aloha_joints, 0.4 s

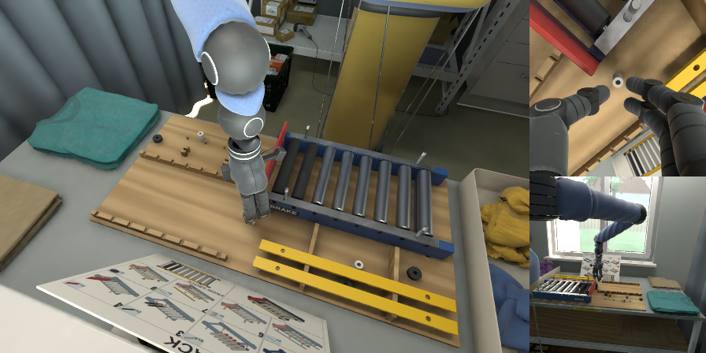R joints 94 44 -119 93 -61 0 103, 801 -337 97, 4 2 -100, 81 58 5, 19, tips 0 -22 176, 15 20 178, -15 20 178. Torso joints 831. Base. Camera 1105 -225 653, -57 -14 -81, -25 97 0
[1.640, 0.762, -2.080, 1.625, -1.065, 0.002, 1.804, 0.12, 0.000, -0.022, 0.176, 0.015, 0.020, 0.178, -0.015, 0.020, 0.178, 0.831, 0.000, 0.000, 0.000]

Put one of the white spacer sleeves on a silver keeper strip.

[1.572, 0.750, -2.077, 1.581, -1.014, -0.027, 1.775, 0.13, 0.000, -0.022, 0.176, 0.015, 0.021, 0.178, -0.015, 0.021, 0.177, 0.831, 0.000, 0.000, 0.000]
